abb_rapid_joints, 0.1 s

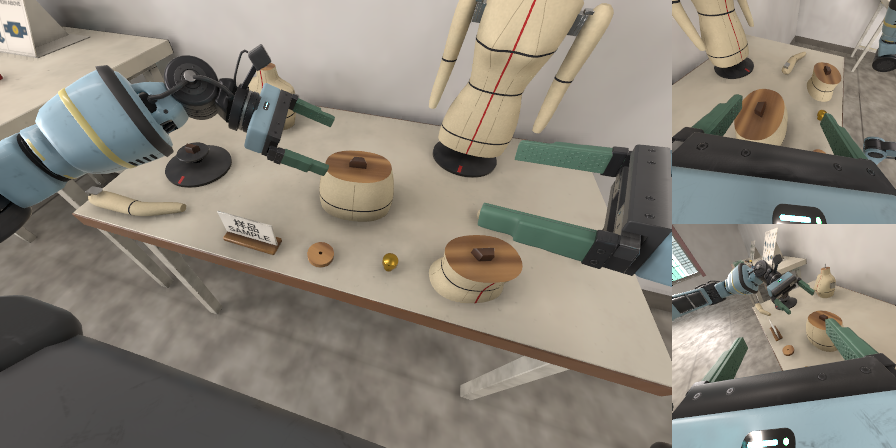R joints 69 22 -7 134 -102 79 -5, 456 -86 302, 34 91 -24, 93 -36 -2, 110. L joints 103 53 -64 94 -57 49 -60, 604 159 199, 25 -87 -43, -97 -21 -14, 110. Torso joints 284. Base. Head 17 51. Camera 219 22 479, 60 18 -78, 29 -96 0
T_ROB_R: MoveAbsJ [68.5,22.4,-7.0,134.0,-101.6,79.5,-5.2], vmax, fine, tool0;
T_ROB_R: g_MoveTo 110.0;
T_ROB_L: MoveAbsJ [102.6,52.9,-64.4,94.0,-56.8,49.2,-60.2], vmax, fine, tool0;
T_ROB_L: g_MoveTo 110.0;
Set_torso [284.1];
Set_base [0.0,0.0,0.0];
Set_head [16.7,51.4];

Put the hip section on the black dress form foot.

T_ROB_R: MoveAbsJ [68.6,22.5,-6.8,134.9,-101.6,79.6,-4.6], vmax, fine, tool0;
T_ROB_L: MoveAbsJ [102.7,53.6,-64.3,95.3,-56.9,48.8,-59.7], vmax, fine, tool0;
Set_base [24.3,-1.7,-0.4];
